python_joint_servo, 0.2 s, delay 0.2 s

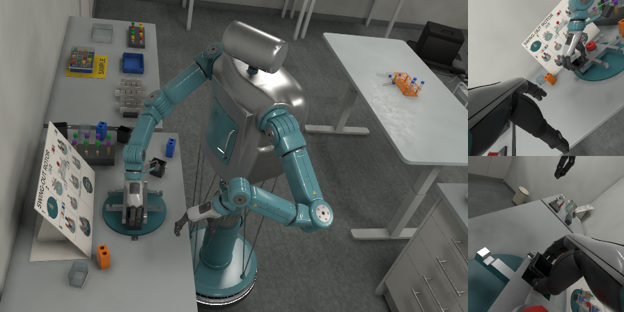R joints 60 -2 -72 59 62 -48 -19, 498 124 73, 4 4 -100, 34 94 5, 47, tips 15 17 124, 21 80 126, 4 80 125. L joints -7 59 16 130 62 -75 9, 380 352 204, 0 0 -100, -94 34 0, 96, tips 15 10 124, 21 -102 125, 4 -103 125. Torso joints 406. Base. Camera 894 1137 1329, -46 -61 -64, -87 47 18
right.servo_j([1.039, -0.026, -1.256, 1.034, 1.089, -0.838, -0.325])
right.gripper.move(0.047)
right.move_thumb(0.015, 0.017, 0.124)
right.move_index(0.021, 0.080, 0.126)
right.move_middle(0.004, 0.080, 0.125)
left.servo_j([-0.117, 1.033, 0.276, 2.268, 1.090, -1.306, 0.151])
left.gripper.move(0.096)
left.move_thumb(0.015, 0.010, 0.124)
left.move_index(0.021, -0.102, 0.125)
left.move_middle(0.004, -0.103, 0.125)
torso.move(0.406)
base.move(0.000, 0.000, 0.000)

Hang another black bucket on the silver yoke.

right.servo_j([1.070, 0.007, -1.242, 1.124, 1.075, -0.899, -0.258])
right.gripper.move(0.052)
right.move_thumb(0.015, 0.011, 0.124)
right.move_index(0.021, 0.081, 0.125)
right.move_middle(0.004, 0.081, 0.125)
left.move_middle(0.004, -0.104, 0.125)
